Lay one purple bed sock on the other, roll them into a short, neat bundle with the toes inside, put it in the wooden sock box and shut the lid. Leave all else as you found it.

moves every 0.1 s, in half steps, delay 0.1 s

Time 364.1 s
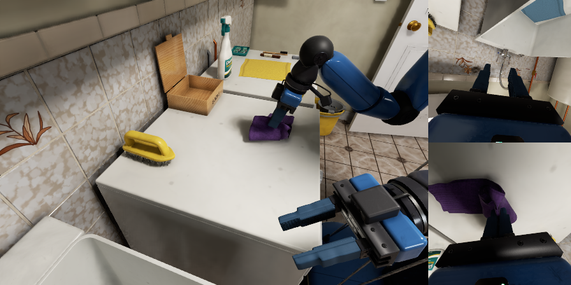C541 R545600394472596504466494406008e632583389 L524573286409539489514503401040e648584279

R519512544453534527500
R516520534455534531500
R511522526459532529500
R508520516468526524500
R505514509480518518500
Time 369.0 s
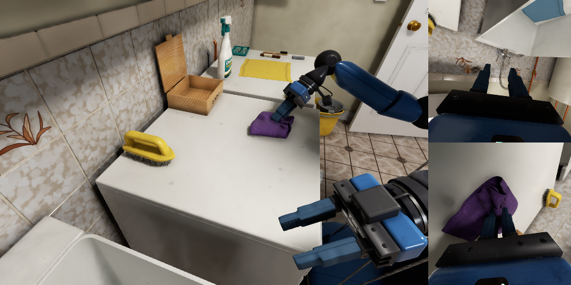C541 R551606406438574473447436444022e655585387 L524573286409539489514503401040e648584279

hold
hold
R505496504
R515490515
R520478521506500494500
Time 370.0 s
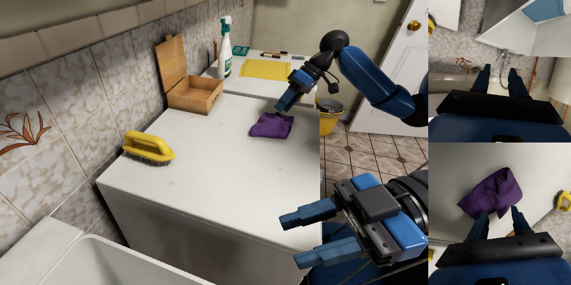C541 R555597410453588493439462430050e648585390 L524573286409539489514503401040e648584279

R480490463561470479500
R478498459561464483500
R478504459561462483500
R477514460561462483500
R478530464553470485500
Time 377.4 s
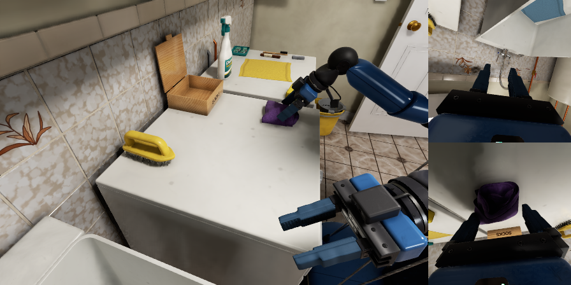C541 R559607420449584521463501407094e661585386 L524573286409539489514503401040e648584279

R491520505
R498506501
hold
R500504500
hold
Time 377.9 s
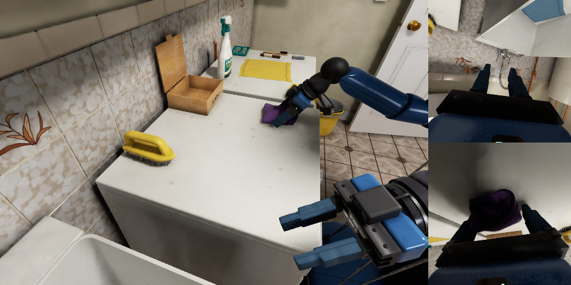C541 R557612421449583522462501407094e660585386 L524573286409539489514503401040e648584279

R500504500497500499460
R500504500497500499460
R500504500498500501460
hold
hold
R502504499497500499490
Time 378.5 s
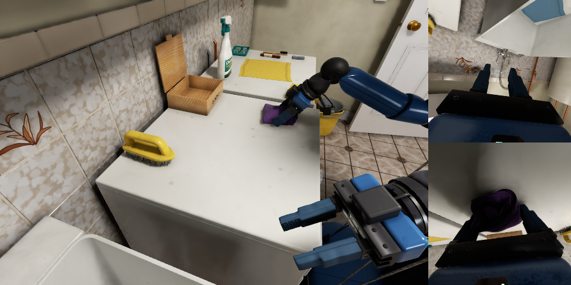C541 R557612421449583522462502407079e660585386 L524573286409539489514503401040e648584279

R501504497497500499490
R500504500497500499490
R502504499497500499490
R502504499497500499490
R499504498498500501490
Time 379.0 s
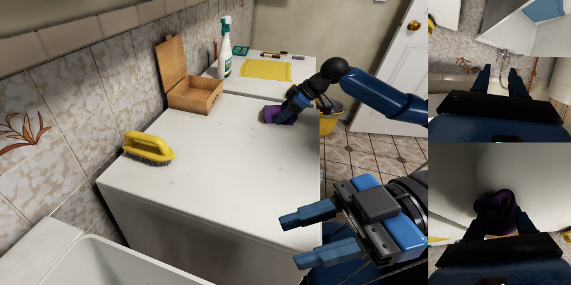C541 R557612421449583522462501407055e660585386 L524573286409539489514503401040e648584279

R500504500498500501490
R502504499497500499490
R502504499497500499490
R500504500497500499490
R502504499499500498490
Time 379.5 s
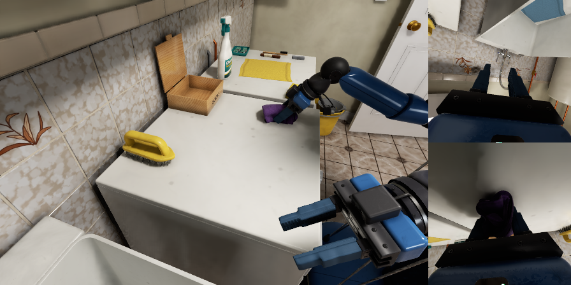C541 R557612421449583521462501407045e660585386 L524573286409539489514503401040e648584279

R501504497499500498492
hold
R500504500
hold
hold
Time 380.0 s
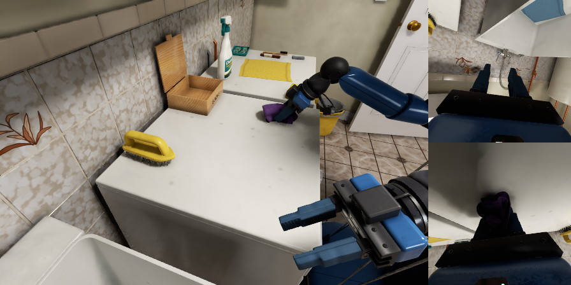C541 R557612421449584521462501407030e660585386 L524573286409539489514503401040e648584279

hold
R500498500
R500480500
R500456500
R498436501
R488426504501500502500
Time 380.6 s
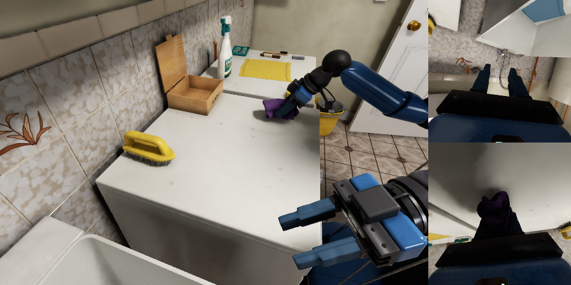C541 R557606421450584521462500407029e658585386 L524573286409539489514503401040e648584279

R469428514502500504500
R448438526501498506500
R425456538501498506500
R413472544504498507500
R409478546505498509500
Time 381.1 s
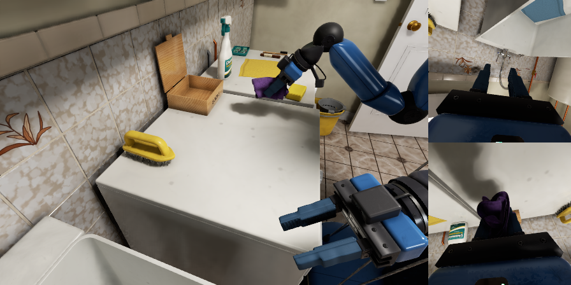C541 R543589428446581522463500407029e642585392 L524573286409539489514503401040e648584279

R408478545503498510500
R408476545503498510500
R409476546506500511500
R407478547506500511500
R413480542503498510500
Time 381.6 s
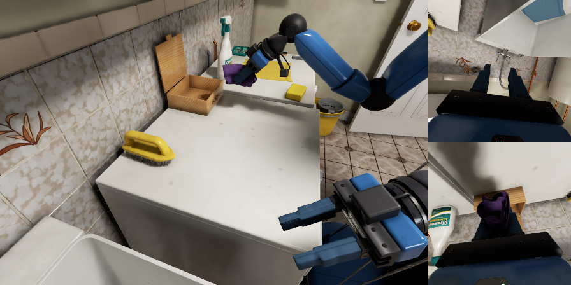C541 R517583440439575524464501407029e621578400 L524573286409539489514503401040e648584279

R429482533502498508500
R450486525503498505500
R477492512
R496498502
hold
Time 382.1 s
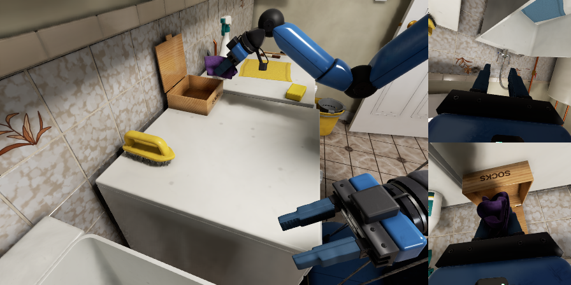C541 R503580447435572524466501406029e609571406 L524573286409539489514503401040e648584279

hold
R500500500
hold
R498500501
hold
hold
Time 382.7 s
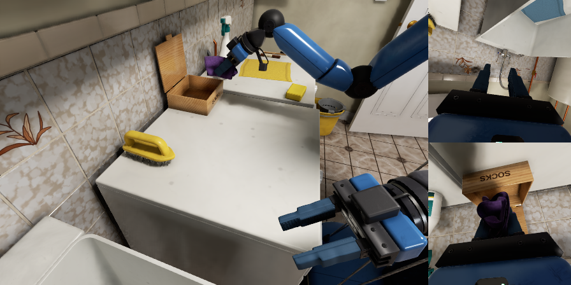C541 R503580447435572524466501406029e609571406 L524573286409539489514503401040e648584279

R482506509499500498500
R459512522496500493500
R442516531496500488500
R430520539496500488500
R432528539496502488500
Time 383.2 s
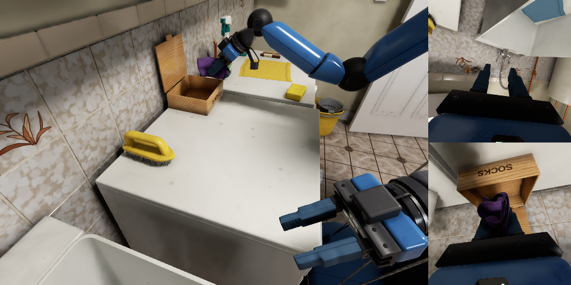C541 R495583451438575523466500406029e601565410 L524573286409539489514503401040e648584279

R440534532497502490500
R459544522497500495500
R477554512498500496500
R486558503
R489556497
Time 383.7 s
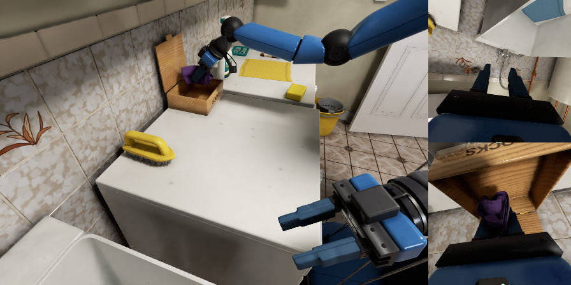C541 R481594459445581521465500406029e587549416 L524573286409539489514503401040e648584279

R493550490
R493542483
R492532481
R494522485
R498510492
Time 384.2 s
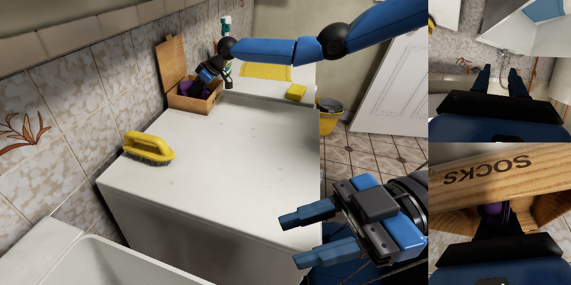C541 R478607456445581521465500406029e584545415 L524573286409539489514503401040e648584279

hold
hold
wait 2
R499500498
hold
hold
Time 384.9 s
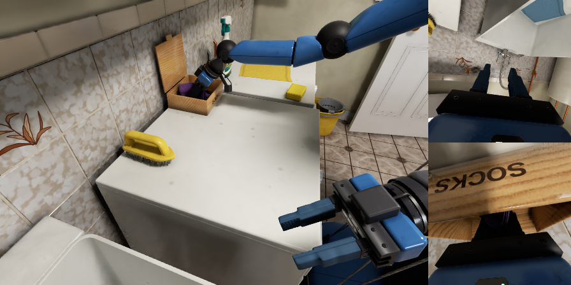C541 R478609455445581521465500406029e583544415 L524573286409539489514503401040e648584279

R502498499500500500536
hold
R501500502
hold
hold
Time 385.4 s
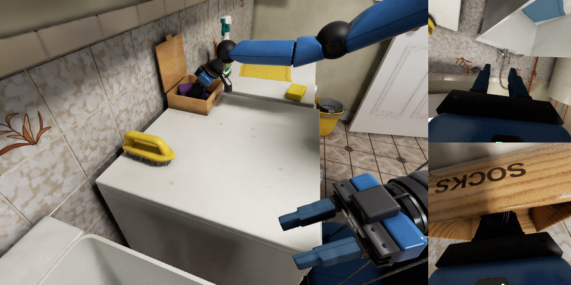C541 R478609455445581521465500406034e583545415 L524573286409539489514503401040e648584279

hold
hold
hold
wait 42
R500494500
R502476499
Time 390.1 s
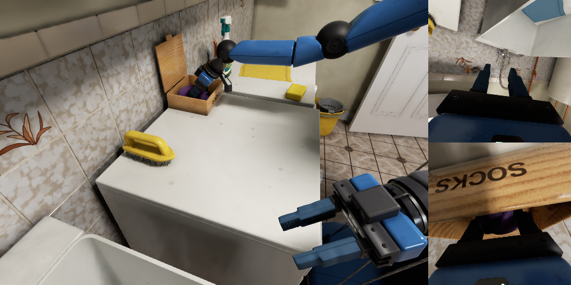C541 R478609455445581521465500406065e583544415 L524573286409539489514503401040e648584279

R504456498
R505440497501500502500
R502426499502500504500
R498416501503500510500
R493408504506498520500
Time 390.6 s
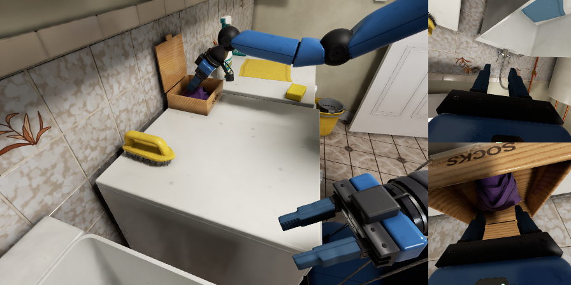C541 R479596455444580521465501406065e586549414 L524573286409539489514503401040e648584279

R489404508511498528500
R485396510514500535500
R485394510514500538500
R483394511514498538500
R479398511514498538500
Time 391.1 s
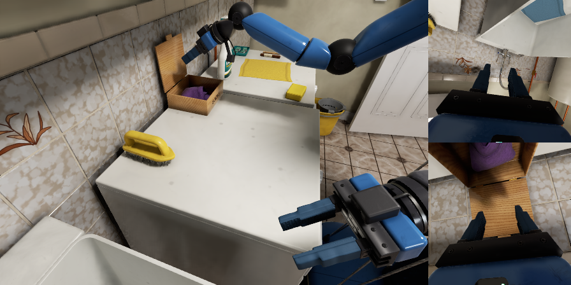C541 R475568457424559528466500406065e591556412 L524573286409539489514503401040e648584279

R474414514512500535500
R460448519509500525500
R450482520505500513500
R450504517503500505500
R457516514
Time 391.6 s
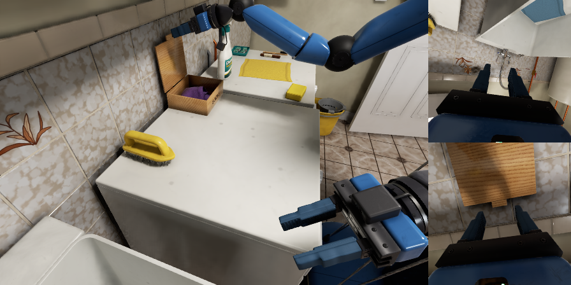C541 R466550461412535531467500406065e589552414 L524573286409539489514503401040e648584279

R467518511
R479514507
R487510505
R491508505
hold
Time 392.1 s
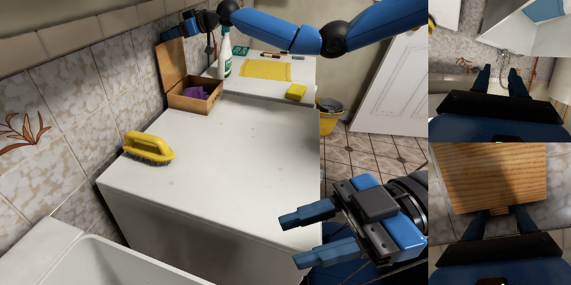C541 R458554464411534531467500406065e583544416 L524573286409539489514503401040e648584279

hold
hold
hold
R500502500500500500471
hold
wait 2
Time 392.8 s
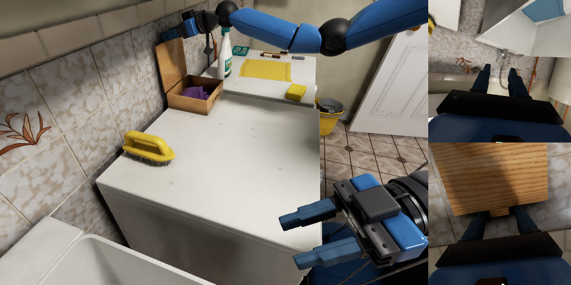C541 R457554464411534531467500406065e583543416 L524573286409539489514503401040e648584279

hold
hold
hold
hold
R502500499
R508500498
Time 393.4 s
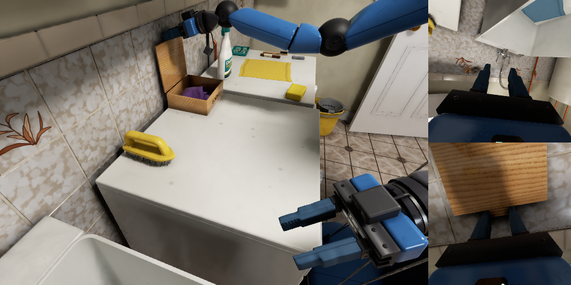C541 R457554464411533531467500406040e583543416 L524573286409539489514503401040e648584279

R516500496
R529500491
R546504484
R564508479
R575516476
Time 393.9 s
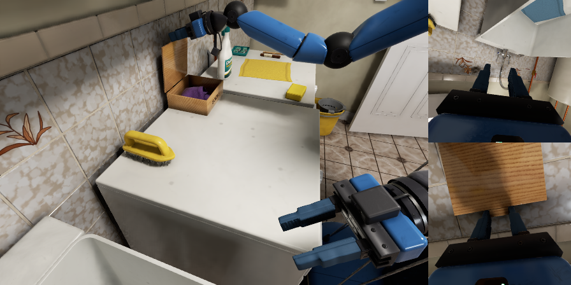C541 R465554461411533532467500406040e588551414 L524573286409539489514503401040e648584279

R579526474
R577534475
R574542477
R567548478
R562556480
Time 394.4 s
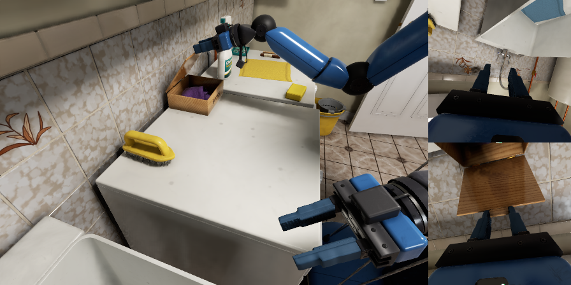C541 R486563454411533531467500406040e606569407 L524573286409539489514503401040e648584279

R558562481
R550570483
R543572486
R535574488
R527570490
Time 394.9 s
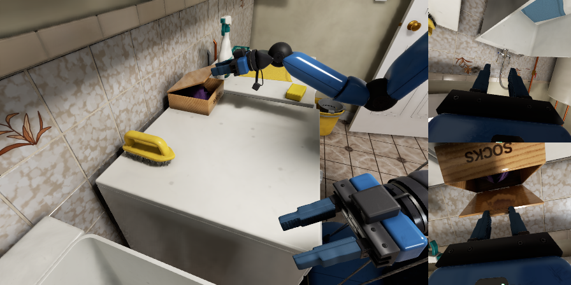C541 R500582449411534531467500406040e623579401 L524573286409539489514503401040e648584279

R517558493
R512546496
R508536498
R504528498
R502520499
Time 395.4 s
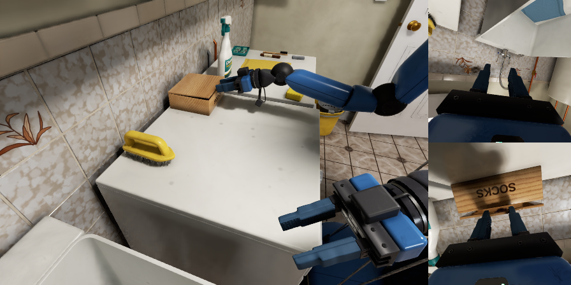C541 R504596448411534531467500406040e629581398 L524573286409539489514503401040e648584279

R502516499
hold
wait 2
R502508499498500496525
hold
hold
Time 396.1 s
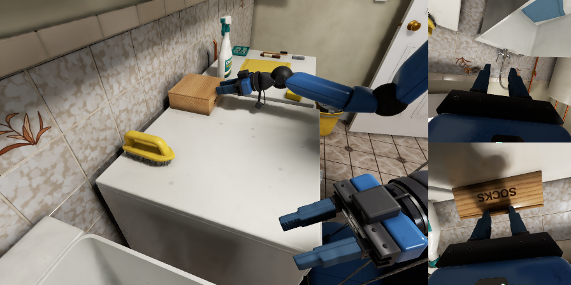C541 R504597448411533532467500406040e630581398 L524573286409539489514503401040e648584279

hold
hold
R500500500
hold
hold
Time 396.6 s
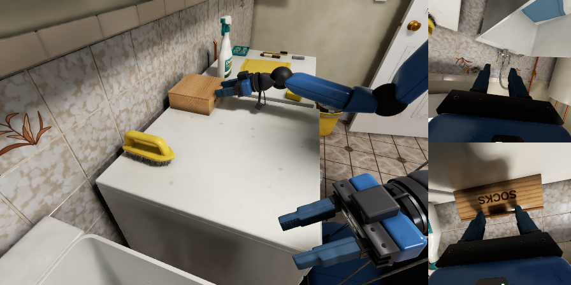C541 R504598448411534531467500406065e630582398 L524573286409539489514503401040e648584279

R504496498
R515492494
R528486489
R544476485
R555464480
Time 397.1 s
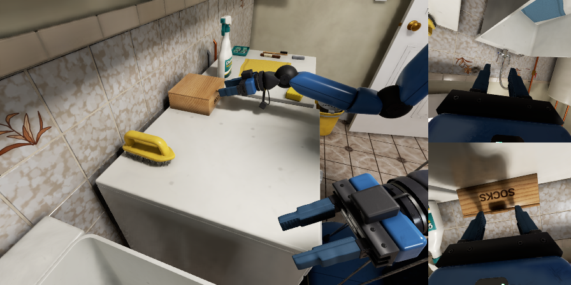C541 R509596446411534531467500406065e633583397 L524573286409539489514503401040e648584279

R562454476
R565446477
R567442478
R563442478
R553452481
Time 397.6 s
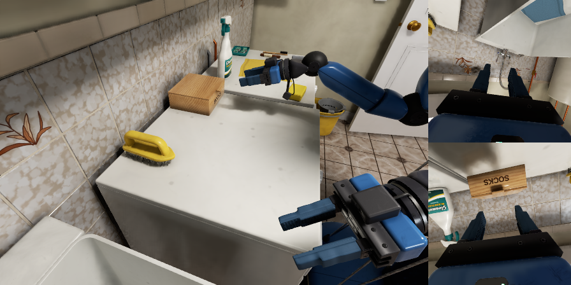C541 R527582440411534531467500406065e647585391 L524573286409539489514503401040e648584279

R538466486
R520482494
hold
hold
hold
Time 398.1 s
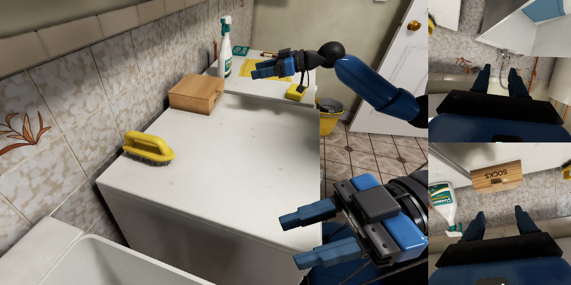C541 R534576437411534531467500406065e653586388 L524573286409539489514503401040e648584279

hold
hold
hold
hold
hold
